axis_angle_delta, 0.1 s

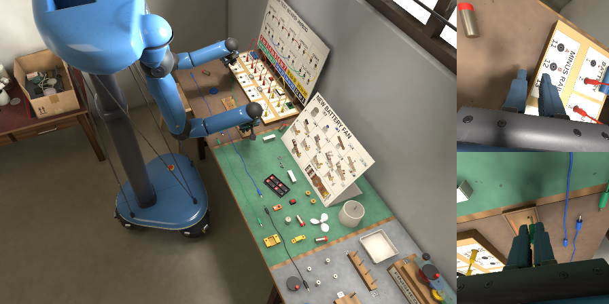R 437 -201 72, 1 37 -93, -100 4 0, 10. L 543 277 82, 12 46 -88, 95 22 24, 21. Base. Camera -54 -1194 1339, 23 56 -80, 93 -37 0

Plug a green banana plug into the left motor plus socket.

right position: 0.0 0.0 0.0; gripper: 0.0
left position: -0.4 -2.7 -1.3; rotation: 0.69 0.38 -0.62 15.6
base: 0.0 0.0 0.0
